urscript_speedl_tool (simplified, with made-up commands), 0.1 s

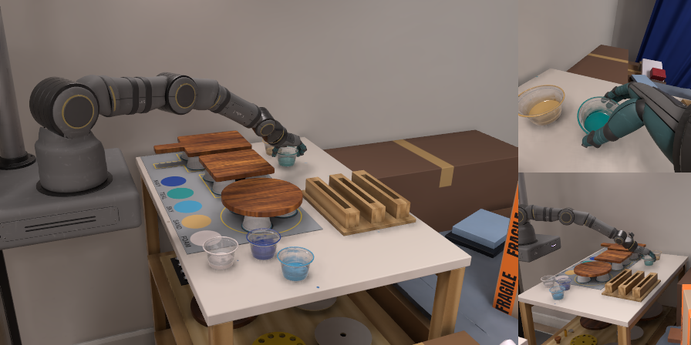R 86 577 1544, -13 80 58, 98 0 22, 62, tips 13 2 106, 20 76 106, 5 76 105. Base. Camera 616, 0 38 92, 100 0 0

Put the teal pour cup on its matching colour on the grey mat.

speedl(in_tool([0.125, -0.002, -0.183, 0.00, 0.00, 0.00]), a=5)
rq_move(109)
set_thumb([0.000, 0.000, 0.000])
set_index([0.000, 0.000, 0.000])
set_middle([0.000, 0.000, 0.000])
set_base([0.000, 0.000, 0.00])
